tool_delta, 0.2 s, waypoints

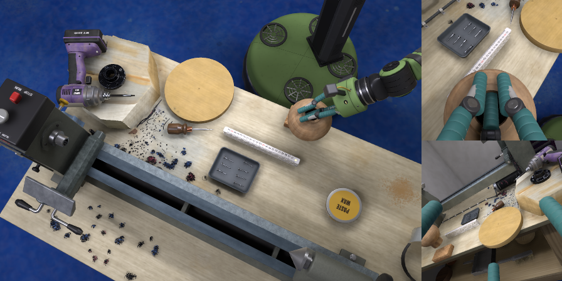R -99 868 863, -34 7 -94, -94 1 35, 102. L 177 957 371, -79 60 -12, -42 -40 82, 14. Camera 1991, -6 95 31, 100 6 0

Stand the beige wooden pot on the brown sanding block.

R500500500 L463522497493497505486
